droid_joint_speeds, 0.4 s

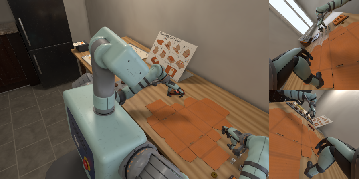R joints 35 38 -8 90 105 -89 -13, 537 -208 71, 7 25 -97, 48 84 25, 30, tips 13 10 91, 13 69 92, 5 37 63. L joints 40 22 -1 92 94 -102 -3, 547 136 93, 7 -24 -97, -48 84 -25, 30, tips 13 -10 91, 13 -69 92, 5 -37 63. Torso joints 261. Base. Camera -104 -369 757, 45 66 -61, 82 -57 0

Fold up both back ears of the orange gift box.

[0.36, -0.20, -0.10, -0.63, 0.48, -0.33, -0.70, 0.62, 0.000, 0.000, 0.000, 0.000, 0.000, 0.000, 0.000, 0.000, 0.000, 0.20, 0.03, 0.06, -0.68, 0.60, -0.24, -0.85, 0.62, 0.000, 0.000, 0.000, 0.000, 0.000, 0.000, 0.000, 0.000, 0.000, 0.000, 0.000, 0.000, 0.000]
